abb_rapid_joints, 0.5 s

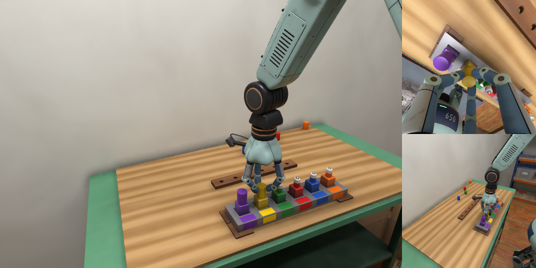R joints -13 20 127 -2 29 96, 373 88 954, 0 0 -100, 16 -99 0, 20, tips 0 -18 146, 17 4 146, -12 14 145. Torso joints 316. Base. Camera -115 401 1376, 87 -27 -42, -33 -94 -6
MoveAbsJ [-13.1,20.2,126.5,-2.1,28.7,95.7], vmax, fine, tool0;
g_MoveTo 20.1;
Set_thumb [0.0,-18.0,145.7];
Set_index [17.1,4.0,145.6];
Set_middle [-12.5,13.8,144.9];
Set_torso [316.3];
Set_base [0.0,0.0,0.0];

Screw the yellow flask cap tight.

MoveAbsJ [-13.1,20.3,126.4,-2.1,28.7,111.4], vmax, fine, tool0;
g_MoveTo 2.1;
Set_thumb [0.0,2.0,135.7];
Set_index [-11.3,3.6,131.8];
Set_middle [2.7,-13.2,128.9];
Set_base [0.0,0.2,0.0];
